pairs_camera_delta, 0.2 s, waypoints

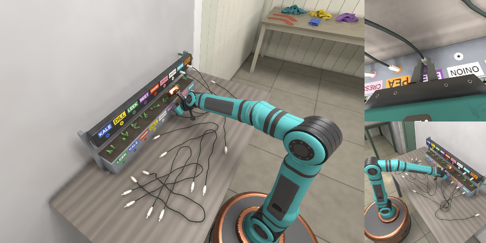R -53 -59 1146, -56 25 79, -55 61 -57, 11. Camera 833, -2 -69 -72

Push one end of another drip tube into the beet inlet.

position x=+1 y=+0 z=-2 rotation rx=+0.1 ry=+0.0 rz=-0.7 grip=+17
